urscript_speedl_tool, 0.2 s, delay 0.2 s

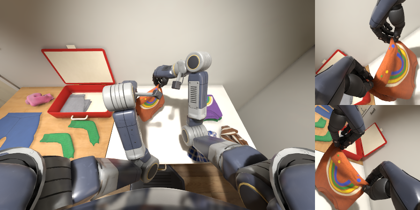R 8 388 401, -12 98 18, -87 -19 45, 0, tips 15 42 124, 16 60 126, 3 55 125, -13 50 122, -28 53 110. L -113 388 318, -12 98 17, 10 18 -98, 0, tips 16 -38 124, 22 -51 126, 2 -47 125, -12 -47 122, -28 -49 109. Base. Head 0 54. Camera 1429, 0 81 58, 100 0 0

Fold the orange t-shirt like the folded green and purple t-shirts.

speedl(in_tool([-0.015, -0.085, -0.013, 0.04, -0.06, 0.46]), a=5) # right
rq_move(255) # right
set_thumb([0.000, 0.000, 0.000]) # right
set_index([0.000, 0.000, 0.000]) # right
set_middle([0.000, 0.000, 0.000]) # right
set_ring([0.000, 0.000, 0.000]) # right
set_little([0.000, 0.000, 0.000]) # right
speedl(in_tool([0.048, -0.018, -0.001, 0.03, 0.07, 0.44]), a=5) # left
rq_move(255) # left
set_thumb([0.000, 0.000, 0.000]) # left
set_index([0.000, 0.000, 0.000]) # left
set_middle([0.000, 0.000, 0.000]) # left
set_ring([0.000, 0.000, 0.000]) # left
set_little([0.000, 0.000, 0.000]) # left
set_base([0.000, 0.000, 0.00])
set_head([0.00, 0.00])
